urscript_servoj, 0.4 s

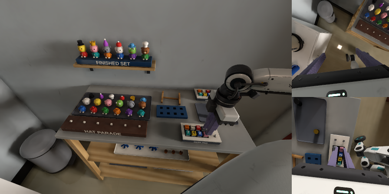R joints 56 101 -69 131 -94 76 -24, 278 -414 61, 0 0 -100, -83 56 0, 20. L joints 128 42 -114 76 -64 100 -150, 508 302 312, 0 0 -100, 0 -100 0, 128. Torso joints 320. Base. Head -29 42. Camera 143 -40 516, 65 -36 -67, -48 -88 0
servoj([0.9748, 1.7599, -1.2116, 2.2832, -1.6386, 1.3335, -0.4238]) # right
rq_move(214) # right
servoj([2.2397, 0.7330, -1.9834, 1.3239, -1.1178, 1.7474, -2.6115]) # left
rq_move(0) # left
set_torso([0.320])
set_base([0.000, 0.000, 0.0000])
set_head([-0.5004, 0.7355])

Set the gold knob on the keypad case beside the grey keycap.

servoj([0.9736, 1.7277, -1.1756, 2.0338, -1.5781, 1.3598, -0.6573]) # right
rq_move(201) # right
set_base([0.000, 0.000, 0.0002])
